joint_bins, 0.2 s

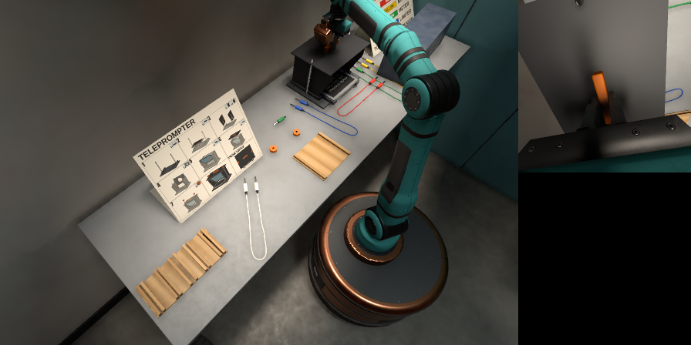R joints 39 8 85 0 86 -118, 592 -433 207, 0 0 -100, -98 20 0, 16. Base. Camera 216 742 1058, 29 -46 -84, -85 -53 0

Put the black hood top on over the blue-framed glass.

128 128 129 127 128 128 87 128 128 128
